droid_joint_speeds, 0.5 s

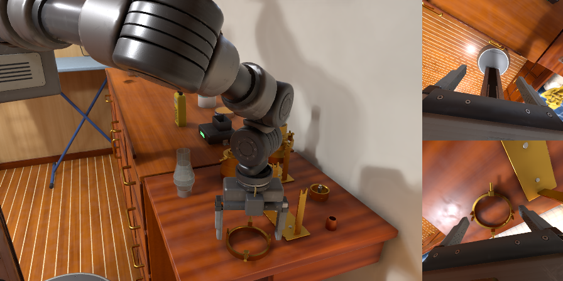R joints 95 77 -125 100 -60 -4 -125, 373 -567 32, 0 1 -100, 83 -56 0, 110. L joints 123 11 -92 142 -66 22 -135, 305 86 294, 0 0 -100, 0 -100 0, 110. Torso joints 840. Camera 9 -960 490, 51 75 -43, 83 -56 1

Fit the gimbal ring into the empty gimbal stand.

[-0.08, -0.03, -0.01, -0.05, 0.09, 0.00, -0.01, 0.00, 0.00, 0.00, 0.00, 0.00, 0.00, 0.00, 0.00, 0.00, 0.000]
